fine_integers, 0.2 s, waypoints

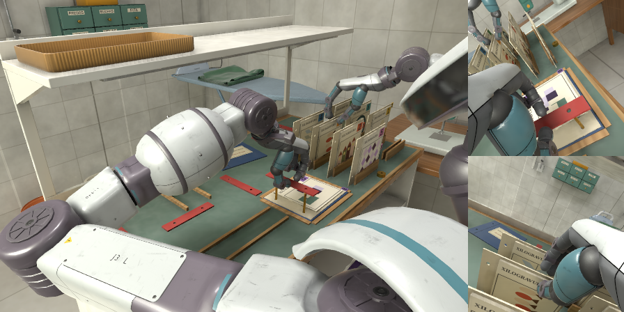R 763 -323 164, 18 27 -95, 91 32 27, 19, tips 21 48 153, 30 88 155, 13 88 158. L 599 -39 80, -2 -3 -100, -35 94 -2, 9, tips 24 -37 133, 27 -77 135, 9 -55 81. Base. Camera -23 404 519, 82 -37 -43, -42 -91 -2
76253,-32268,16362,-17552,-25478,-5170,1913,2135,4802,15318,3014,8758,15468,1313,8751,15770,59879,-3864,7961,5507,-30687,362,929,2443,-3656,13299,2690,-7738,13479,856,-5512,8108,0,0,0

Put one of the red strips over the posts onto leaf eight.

76274,-32347,14740,-17558,-25476,-5167,1938,2198,4820,15341,2909,8987,15484,1340,8662,15710,59685,-3700,7207,5608,-30712,431,0,2490,-3955,13199,2728,-7465,13376,855,-5513,8097,-11,7,1
